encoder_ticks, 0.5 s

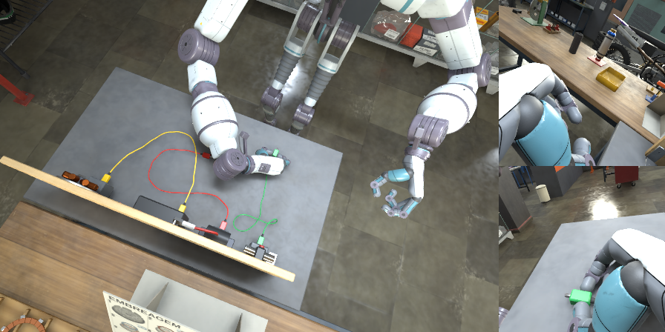R joints 61 19 -59 80 97 -88 -31, 509 83 -1, -68 -4 -73, -5 100 0, 6, tips 26 38 133, 27 73 135, 9 54 93. L joints -7 46 19 134 18 -51 103, 574 425 189, 68 -46 -57, -57 -82 0, 12, tips 24 -36 134, 26 -81 135, 8 -54 93. Torso joints 500. Camera 933 110 935, -33 -9 -94, -48 87 8
2744,2260,1380,2960,3156,1045,1699,6,26,38,133,27,73,135,9,54,93,1972,2569,2260,3570,2252,1473,3224,12,24,-36,134,26,-81,135,8,-54,93,500

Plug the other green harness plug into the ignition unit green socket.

2771,2276,1389,2966,3183,1038,1718,0,26,47,130,29,64,132,9,54,85,1973,2570,2260,3571,2252,1471,3225,12,24,-36,134,26,-81,135,8,-54,94,499
